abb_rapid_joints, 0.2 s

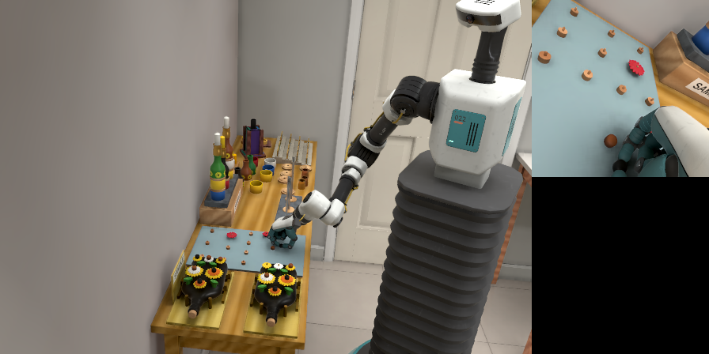R joints -30 30 103 -11 -75 103, 211 -480 2, 0 1 -100, 10 -99 -1, 2, tips 18 34 106, 18 59 107, 6 43 67, -10 40 60, -21 39 54. Torso joints 426. Base. Camera 1440 233 977, -75 -48 -45, -55 83 4
MoveAbsJ [-30.5,30.3,102.7,-11.0,-74.9,102.9], vmax, fine, tool0;
g_MoveTo 2.2;
Set_thumb [17.5,33.9,105.7];
Set_index [18.4,58.8,107.5];
Set_middle [6.5,43.5,67.3];
Set_ring [-9.9,39.8,60.2];
Set_little [-20.6,38.9,54.3];
Set_torso [425.7];
Set_base [0.0,0.0,0.0];

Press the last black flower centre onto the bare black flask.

MoveAbsJ [-29.8,31.4,106.1,-9.6,-78.8,102.0], vmax, fine, tool0;
g_MoveTo 0.4;
Set_thumb [17.7,36.9,104.4];
Set_index [18.8,55.2,105.8];
Set_middle [6.5,43.5,64.8];
Set_ring [-9.9,40.9,57.5];
Set_little [-20.6,38.9,52.9];
Set_base [-0.1,0.0,0.0];
